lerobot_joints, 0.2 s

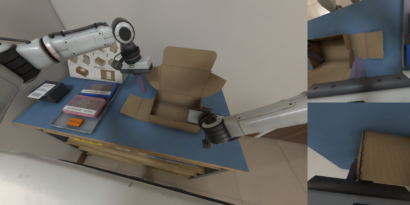R joints 104 24 -138 125 -156 73 -50, 510 -147 28, 77 -5 -64, 6 100 0, 13. L joints 90 39 -83 94 94 -87 53, 502 142 122, 5 -17 -98, 5 98 -17, 0. Torso joints 313. Base. Head 12 50. Camera 144 16 477, 63 13 -77, 21 -98 0
{"right_j1.pos": 104.5, "right_j2.pos": 24.4, "right_j3.pos": -137.8, "right_j4.pos": 125.0, "right_j5.pos": -155.7, "right_j6.pos": 73.4, "right_j7.pos": -49.7, "right_grip.pos": 10, "left_j1.pos": 90.1, "left_j2.pos": 38.9, "left_j3.pos": -83.3, "left_j4.pos": 94.2, "left_j5.pos": 93.9, "left_j6.pos": -86.9, "left_j7.pos": 52.7, "left_grip.pos": 0, "t1.pos": 312.6, "forward.pos": 0.0, "left.pos": 0.0, "turn_left.pos": 0.0, "pan.pos": 12.0, "tilt.pos": 50.1}

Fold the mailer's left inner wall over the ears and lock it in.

{"right_j1.pos": 102.9, "right_j2.pos": 23.5, "right_j3.pos": -138.2, "right_j4.pos": 124.3, "right_j5.pos": -157.2, "right_j6.pos": 75.3, "right_j7.pos": -48.3, "right_grip.pos": 10, "left_j1.pos": 87.4, "left_j2.pos": 45.0, "left_j3.pos": -82.0, "left_j4.pos": 92.3, "left_j5.pos": 94.5, "left_j6.pos": -85.4, "left_j7.pos": 44.5, "left_grip.pos": 0, "t1.pos": 312.3, "forward.pos": 0.0, "left.pos": 0.0, "turn_left.pos": 0.0, "pan.pos": 12.0, "tilt.pos": 50.0}
